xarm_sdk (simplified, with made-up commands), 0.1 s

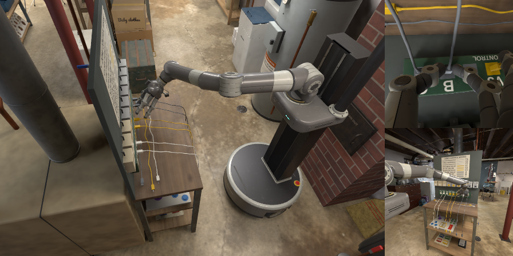R 830 -355 914, 74 5 -68, 5 99 13, 9, tips 0 -17 176, 30 94 177, 0 15 178, -30 95 176. Base. Camera 893 680 1919, -23 -59 -77, -95 32 3
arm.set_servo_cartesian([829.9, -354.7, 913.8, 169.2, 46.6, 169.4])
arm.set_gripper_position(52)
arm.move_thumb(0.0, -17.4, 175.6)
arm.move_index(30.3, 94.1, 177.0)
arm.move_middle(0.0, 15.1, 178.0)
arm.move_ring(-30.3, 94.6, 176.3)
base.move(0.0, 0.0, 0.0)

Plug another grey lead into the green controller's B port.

arm.set_servo_cartesian([838.8, -355.6, 913.6, 169.2, 46.6, 169.3])
arm.set_gripper_position(0)
arm.move_thumb(0.0, -7.4, 171.7)
arm.move_index(30.3, 93.4, 177.1)
arm.move_middle(0.0, -1.1, 171.1)
arm.move_ring(-30.3, 94.4, 176.4)
base.move(0.2, 0.0, 0.0)
